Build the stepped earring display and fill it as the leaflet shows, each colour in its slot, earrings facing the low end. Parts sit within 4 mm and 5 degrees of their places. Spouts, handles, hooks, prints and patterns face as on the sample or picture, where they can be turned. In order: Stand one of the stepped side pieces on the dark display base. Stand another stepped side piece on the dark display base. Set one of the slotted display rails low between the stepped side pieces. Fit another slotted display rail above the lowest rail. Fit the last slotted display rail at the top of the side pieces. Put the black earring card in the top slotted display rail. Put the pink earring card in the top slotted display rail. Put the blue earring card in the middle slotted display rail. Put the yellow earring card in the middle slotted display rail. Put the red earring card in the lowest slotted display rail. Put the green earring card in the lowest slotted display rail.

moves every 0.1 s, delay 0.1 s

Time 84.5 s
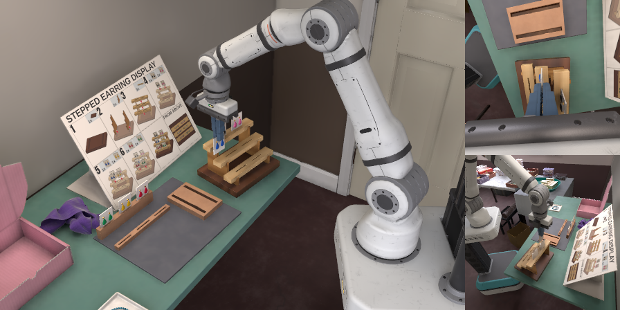C537 R489735584501600497425503566002e550628536

R513510512
R506505505
hold
hold
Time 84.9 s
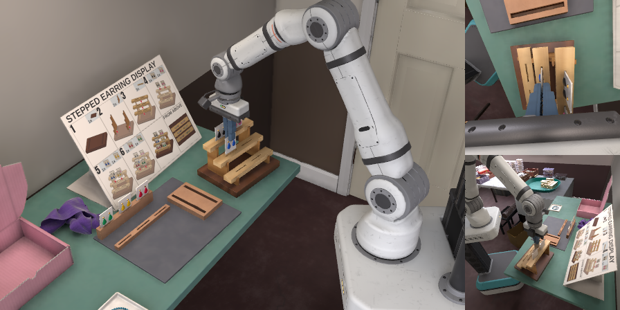C537 R496740590502600497426504567002e551629540

hold
R500500500
R500502500
R500504500
R500506500
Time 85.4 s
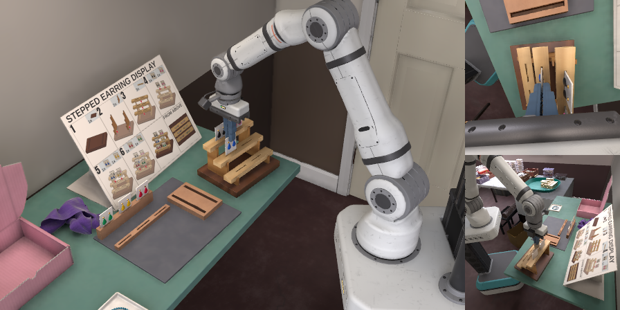C537 R496741590502600497426504567002e551629540

R500505500
R501504500
R501504499
R500504499
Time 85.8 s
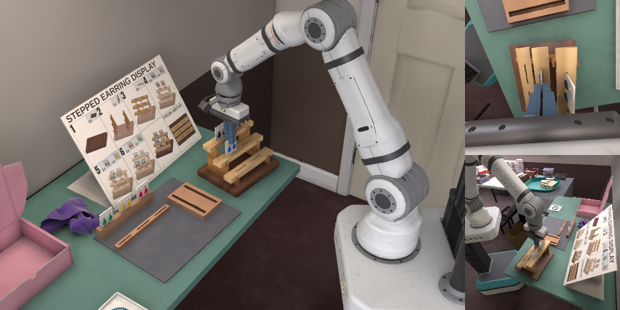C537 R496743590502600497426504567002e550630541

R500502500500500499500
hold
hold
hold
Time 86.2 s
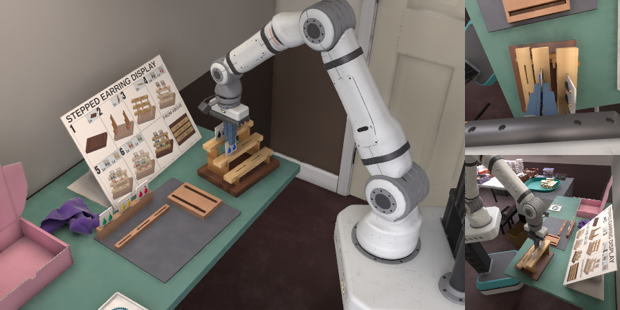C537 R496744590503600497426504567002e549630541

R500500500500500500513
hold
hold
hold
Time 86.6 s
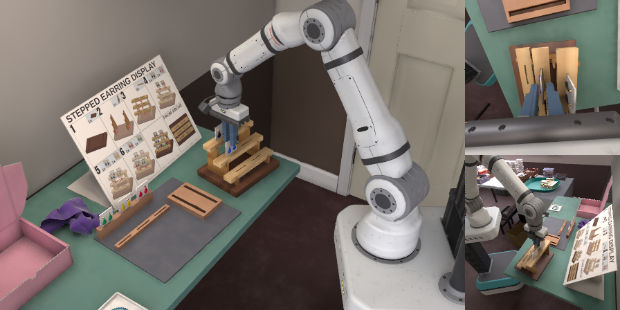C537 R496744590503600497426504567015e549630542

R500495500
R500486500
R496474497500500500506
R489463493
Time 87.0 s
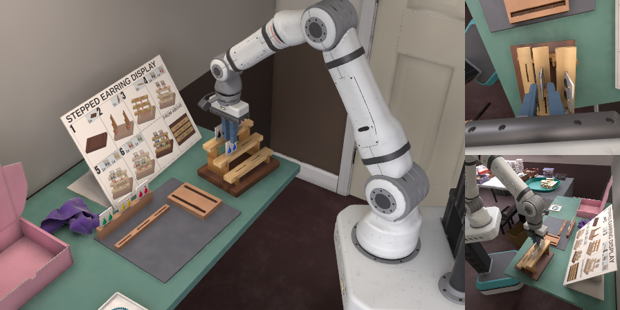C537 R496740590503600497426504567015e550629541

R479462486501499500500
R468469479501498501500
R460483474
R455498472500499501500
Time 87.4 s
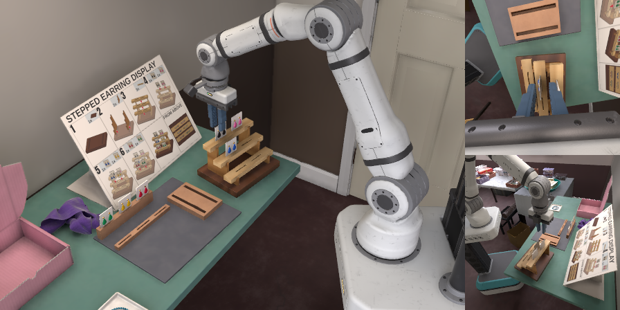C537 R485725583502600498425503566021e551626534

R454510470500498501500
R455516470
R456519471500498501500
R456521472
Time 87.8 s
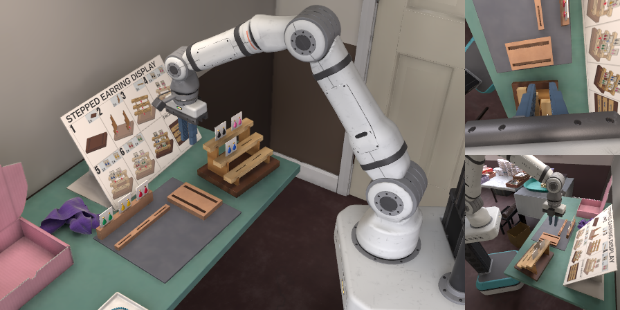C537 R466730570502600498423502564021e541631531

R456521472500498501500
R457521471
R457522471501499501500
R457522472501498501500
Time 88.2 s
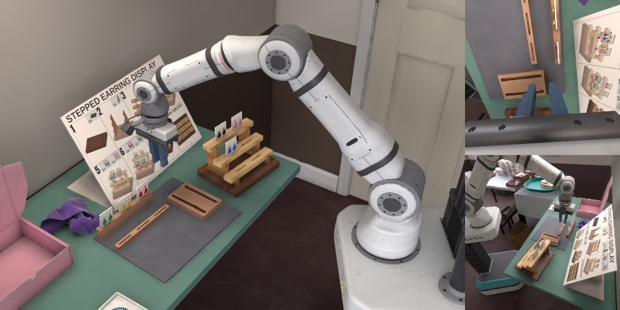C537 R447739557501600499422502562021e527640529

R458522473
R461521474500499501500
R468517479500499502500
R478511486
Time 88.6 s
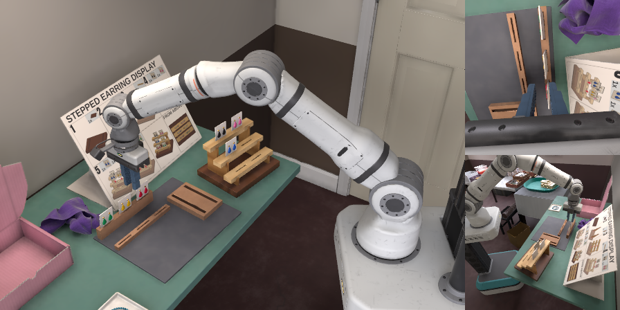C537 R429749545501600500420501560021e513653524

R489505493500499501500
hold
R500500499
hold
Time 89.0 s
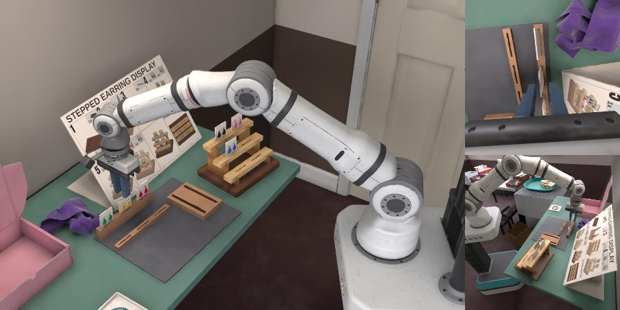C537 R425751542500600500420500559021e509659523

hold
R500504501
R500509501
R500512500
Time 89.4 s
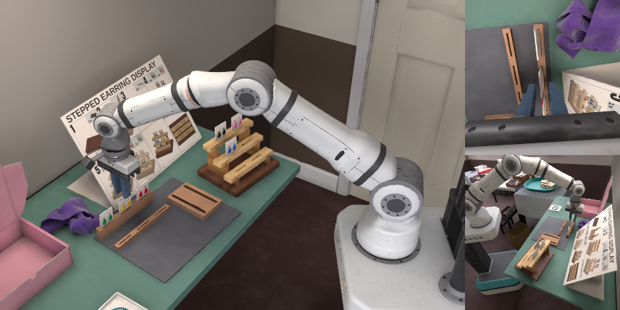C537 R425752542500600500420500559021e509659523

R500511500500500500479
R500508500
R500504500
hold
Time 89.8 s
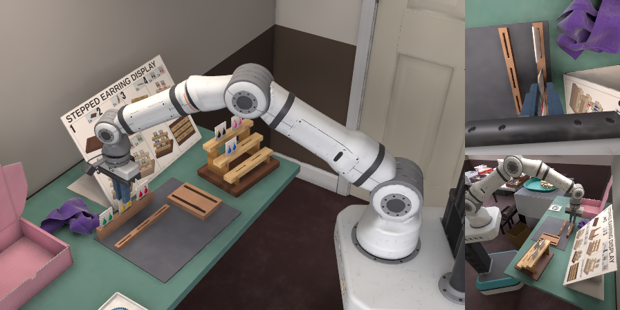C537 R425756542500600500420500559008e508661523

hold
hold
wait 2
R500490500
R501479500
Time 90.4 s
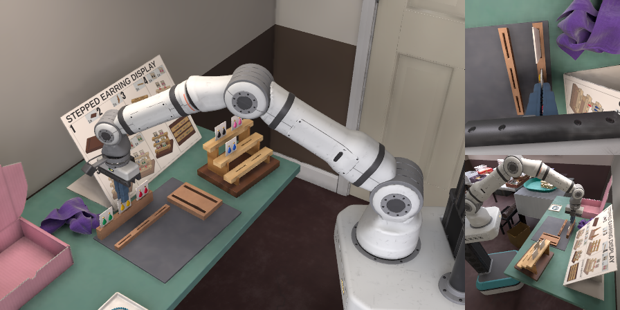C537 R425756542500600500420500559002e508661523

R504470502
R508465506
R515462512500501499500
R523461516
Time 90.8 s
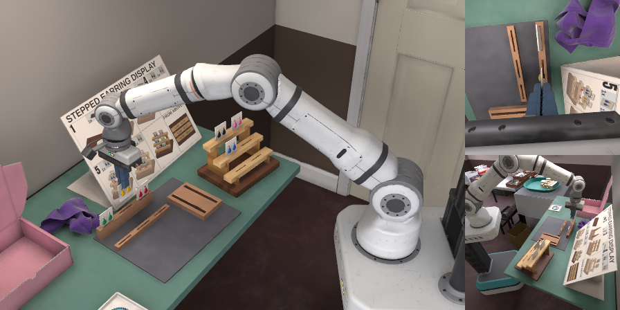C537 R427743544499600500420500560002e512655523

R531464521499501500500
R536468526
R540472529500501499500
R541476530500502499500
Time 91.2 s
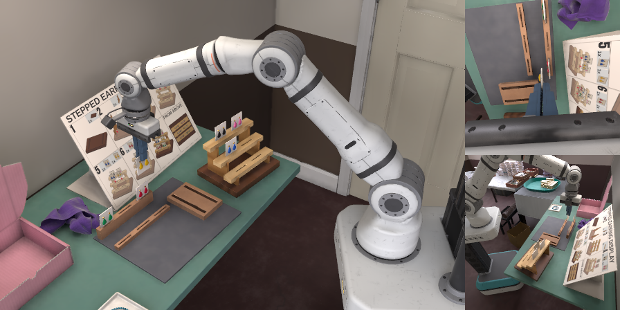C537 R441728554499600499421500561002e523643526

R542479530500502499500
R544481531
R544485532500501499500
R545488532
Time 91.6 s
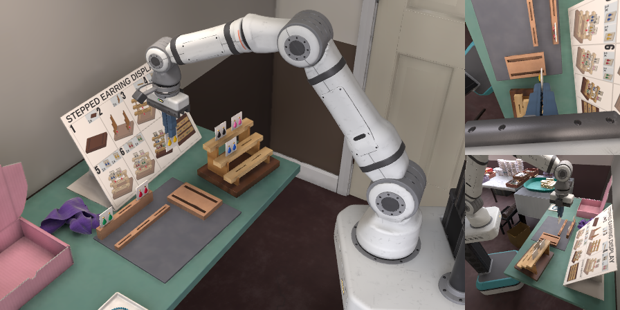C537 R459719568500600499422501562002e537633529

R545491533500502499500
R545494533500502499500
R545499533499501499500
R545505532499501499500
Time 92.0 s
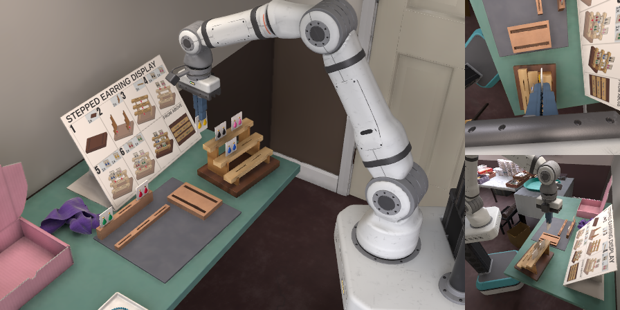C537 R479716582501600498423502564002e548627532

R544512532500502499500
R543518530
R538525527500501499500
R532530523500501499500
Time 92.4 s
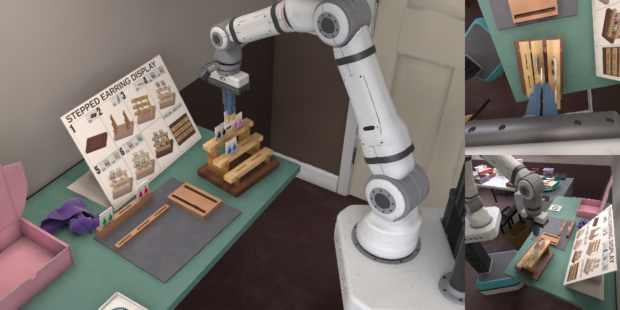C537 R497722596501600497425503566002e556625537

R523535517
R516536512
R510528507
R504518503
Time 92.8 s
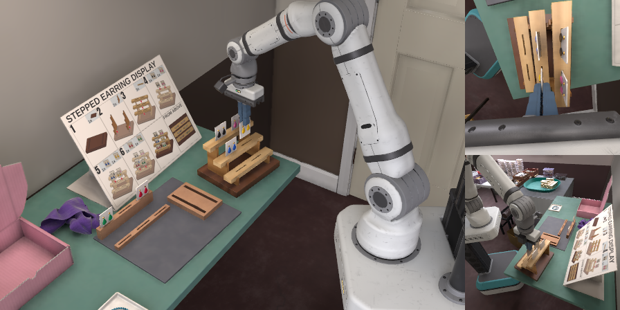C537 R507737603502600497425504566002e556628544

R502509500
hold
hold
hold
hold
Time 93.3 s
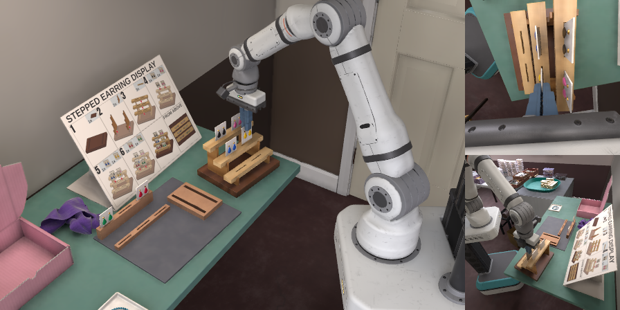C537 R507740603502600498425503566002e556629546

R499501500
R499502500
R500504500
R501505500
R501506499
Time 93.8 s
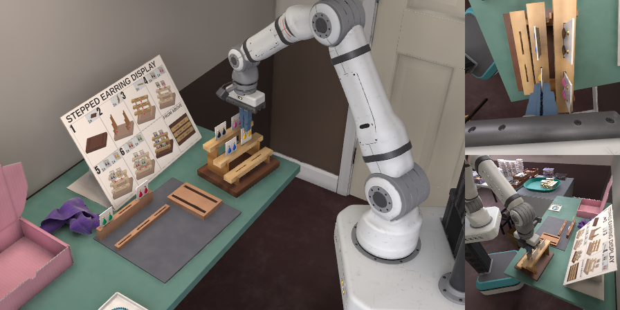C537 R507741603502600497425503566002e555630546

R500505499
R500504500
R501503500
R501502500
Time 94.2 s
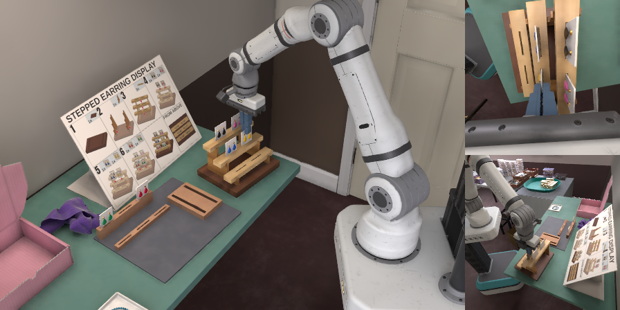C537 R507743603502600498425503566002e555630547

hold
hold
R500500500500501500513
hold
hold
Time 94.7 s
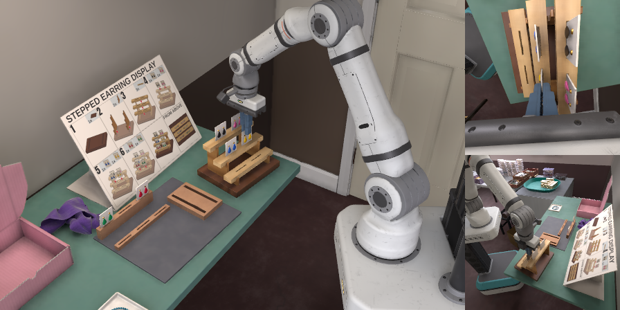C537 R507744603502600498426503567002e555631547

hold
hold
hold
R500495500
R499485499
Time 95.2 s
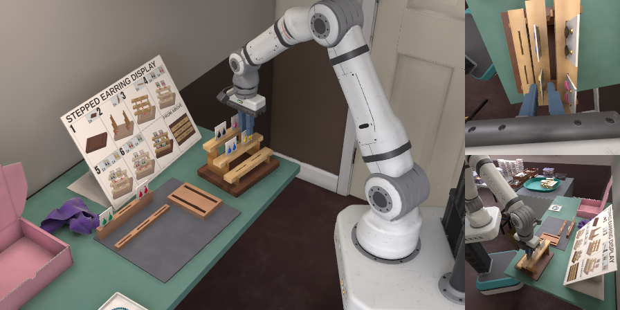C537 R507744603502600498426503567015e555631547

R494473496500499500506
R486461492
R476460485500499501500
R466467478
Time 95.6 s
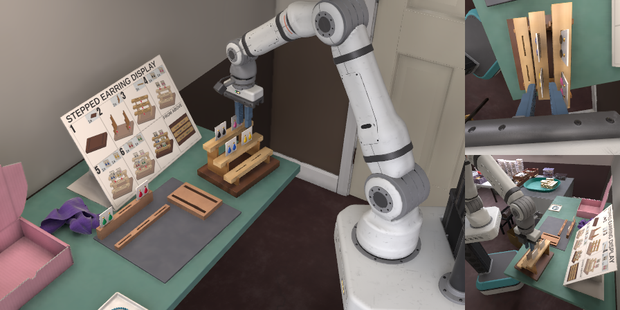C537 R505733601502600498425503567021e556627543

R459482474500499500500
R454496472501498500500
R453508471
R454515471500498501500
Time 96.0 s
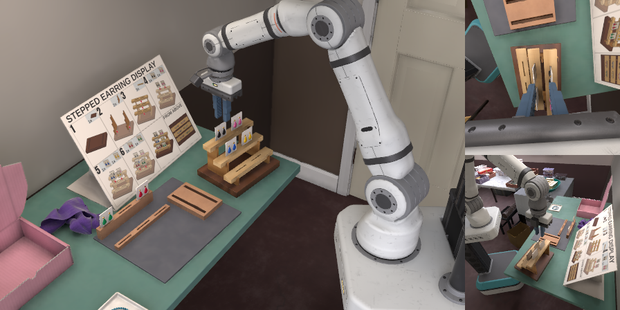C537 R488724590502600499424502565021e551627537

R455519472
R456521472500498501500
R456522472500498501500
R457523473500498501500
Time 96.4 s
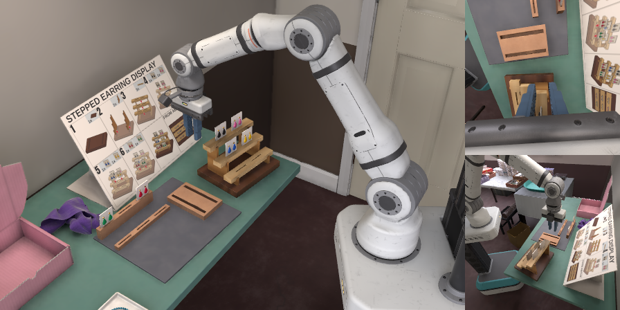C537 R468732578501600499422502563021e539633535

R458524473
R458524473500499501500
R458524474500498501500
R460523475
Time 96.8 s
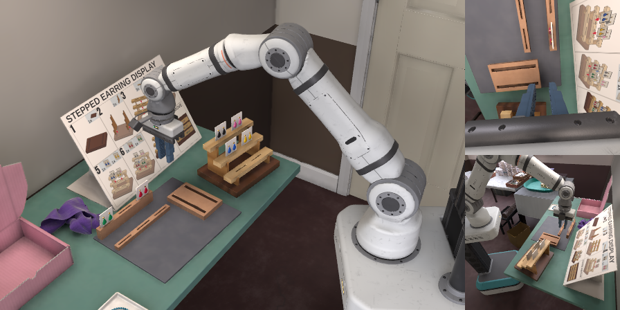C537 R450742565501600499421501561021e526643532

R468518479501499501500
R479512486
R489506493
hold
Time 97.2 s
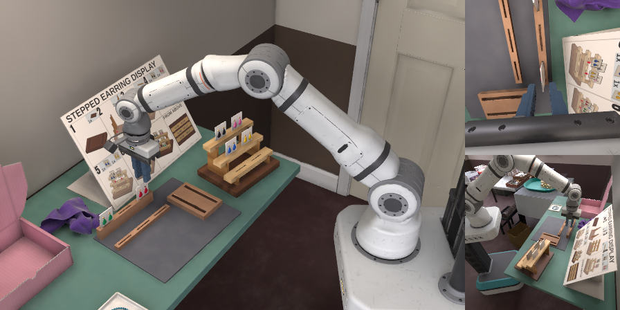C537 R436750556500600500420500560021e516653529

hold
hold
hold
R500504500
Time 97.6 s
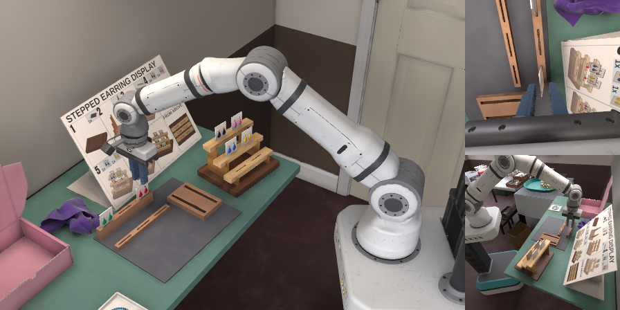C537 R435751556500600500420500560021e515653529

R500509500500499500500
R500512500
R500511500500500500479
R501507500
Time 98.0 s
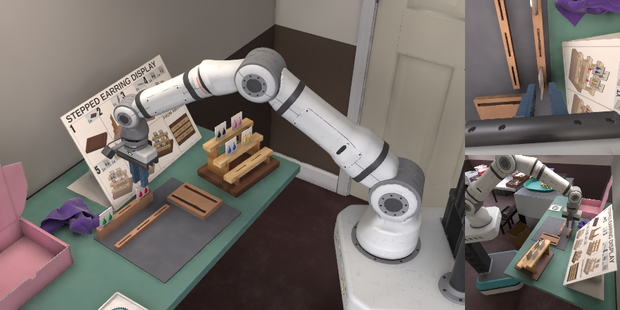C537 R435754556500600500419500559021e514655529

R501504500
hold
hold
hold
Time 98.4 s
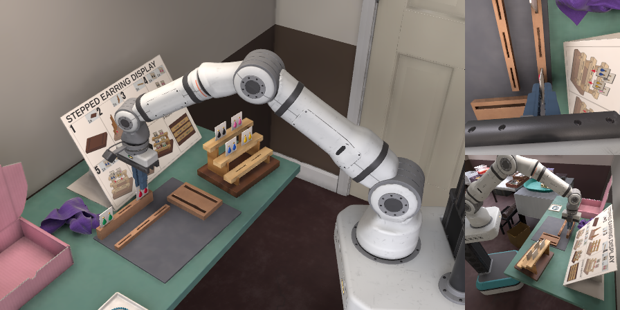C537 R435756556500600500420500559002e513656530

hold
hold
R500491500
R502482501
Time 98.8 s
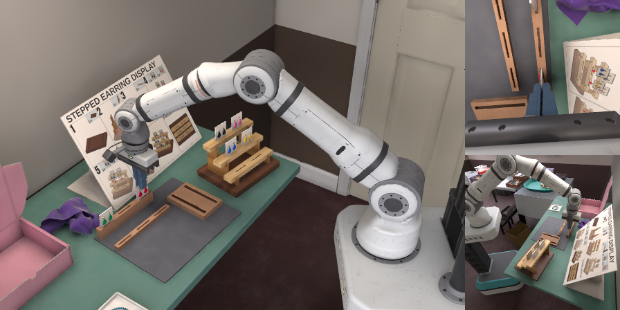C537 R435756556500600500420500559002e513656530

R511475504
R521473509499501500500
R532471513
R539471515499501499500
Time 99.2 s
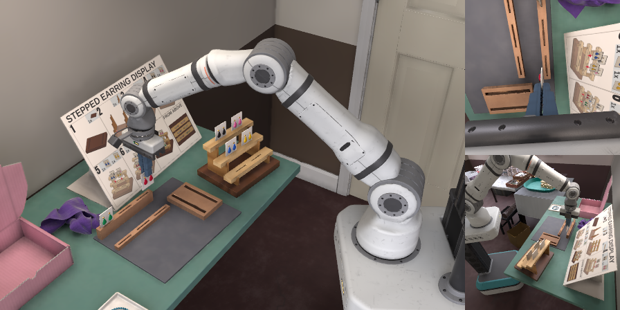C537 R441745559499600499420500560002e519649530

R543471517500502499500
R546473518500502499500
R548477519500502498500
R549481519500502498500
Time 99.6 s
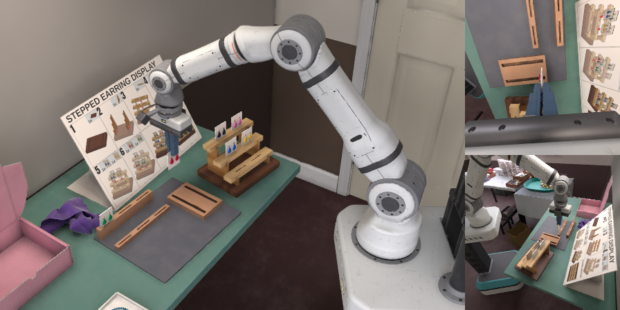C537 R460733566500600499422501562002e533636530

R550485520499502499500
R551490520499502499500
R550498520500502499500
R546508518
